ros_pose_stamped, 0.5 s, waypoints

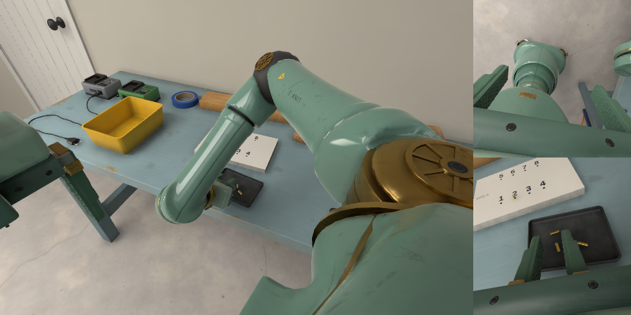R 402 -405 47, 14 -83 -54, -99 -14 -3, 26. L 346 -45 306, 0 0 -100, 0 -100 0, 110. Camera 129 -68 523, 43 -61 -67, -82 -58 0
right_pose: {position: {x: 0.4021, y: -0.4053, z: 0.0469}, orientation: {x: 0.657, y: -0.582, z: 0.371, w: 0.303}}
right_gripper: {position: 0.0257}
left_pose: {position: {x: 0.3463, y: -0.0445, z: 0.3060}, orientation: {x: -1.000, y: -0.001, z: 0.001, w: 0.001}}
left_gripper: {position: 0.1100}

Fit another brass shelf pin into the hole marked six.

right_pose: {position: {x: 0.4005, y: -0.4019, z: 0.0401}, orientation: {x: 0.665, y: -0.556, z: 0.386, w: 0.317}}
left_pose: {position: {x: 0.3460, y: -0.0448, z: 0.3061}, orientation: {x: -1.000, y: -0.001, z: 0.000, w: 0.000}}
